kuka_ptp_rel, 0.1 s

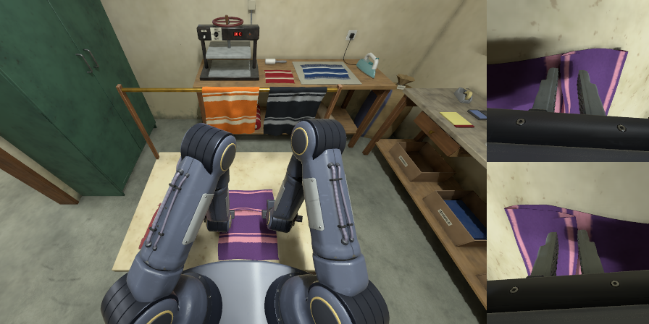R joints -19 63 -10 131 24 -45 -101, 409 -119 828, 55 0 -84, -84 0 -55, 22. L joints -37 68 -18 128 26 -38 -87, 409 80 828, 55 0 -84, 84 0 55, 22. Torso joints 589. Base. Head 0 50. Camera 50 0 1598, 64 0 -77, 0 -100 0

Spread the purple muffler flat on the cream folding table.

R: PTP_REL {A1 -0.06, A2 -0.85, A3 0.50, A4 0.74, A5 1.41, A6 1.72, A7 -1.14}
L: PTP_REL {A1 -0.05, A2 -0.85, A3 0.10, A4 0.63, A5 0.12, A6 2.09, A7 -0.31}
